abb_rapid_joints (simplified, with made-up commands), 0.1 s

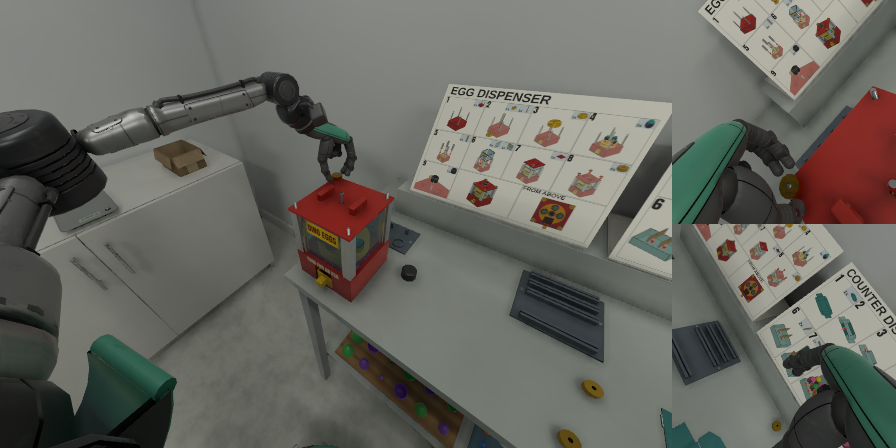R joints 130 94 -103 104 96 -74 -4, 459 -440 1087, -1 1 -100, 96 26 -1, 96, tips 15 -12 123, 24 106 124, 6 106 126, -10 41 66, -22 39 60. L joints 110 59 -99 87 99 -56 -4, 602 264 1025, 0 0 -100, -86 51 0, 32, tips 15 -23 125, 24 -70 125, 6 -70 125, -10 -40 66, -21 -39 60. Torso joints 248. Base. Head 25 34. Camera 133 37 1309, 68 35 -65, 42 -91 -5
T_ROB_R: MoveAbsJ [130.1,93.6,-102.5,104.0,96.3,-73.9,-3.8], v10, fine, tool0;
T_ROB_R: g_MoveTo 96.0;
T_ROB_R: Set_thumb [14.5,-12.2,123.0];
T_ROB_R: Set_index [23.7,106.0,124.2];
T_ROB_R: Set_middle [6.3,106.1,125.6];
T_ROB_R: Set_ring [-9.8,40.6,66.2];
T_ROB_R: Set_little [-21.7,39.2,59.8];
T_ROB_L: MoveAbsJ [109.9,59.3,-98.7,87.4,98.7,-55.7,-3.8], v10, fine, tool0;
T_ROB_L: g_MoveTo 32.0;
T_ROB_L: Set_thumb [15.0,-23.1,124.6];
T_ROB_L: Set_index [23.6,-70.0,125.3];
T_ROB_L: Set_middle [6.1,-70.2,125.3];
T_ROB_L: Set_ring [-9.9,-39.8,65.9];
T_ROB_L: Set_little [-21.1,-38.9,59.8];
Set_torso [247.5];
Set_base [0.0,0.0,0.0];
Set_head [24.8,34.3];

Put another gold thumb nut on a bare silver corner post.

T_ROB_R: MoveAbsJ [130.1,93.6,-102.5,104.0,96.3,-73.9,-3.9], v10, fine, tool0;
T_ROB_R: g_MoveTo 95.6;
T_ROB_R: Set_thumb [14.6,-12.3,123.2];
T_ROB_R: Set_index [24.0,106.4,123.8];
T_ROB_R: Set_middle [6.2,106.3,125.6];
T_ROB_R: Set_ring [-9.9,40.7,65.5];
T_ROB_R: Set_little [-21.5,39.2,59.9];
T_ROB_L: MoveAbsJ [110.8,59.0,-97.8,86.8,99.2,-57.4,-3.8], v40, fine, tool0;
T_ROB_L: g_MoveTo 31.9;
T_ROB_L: Set_thumb [14.7,-22.8,124.6];
T_ROB_L: Set_middle [5.6,-70.8,125.4];
T_ROB_L: Set_ring [-10.0,-39.8,66.0];
T_ROB_L: Set_little [-20.7,-38.7,60.0];
Set_base [0.1,0.0,0.0];
Set_head [24.7,34.3];
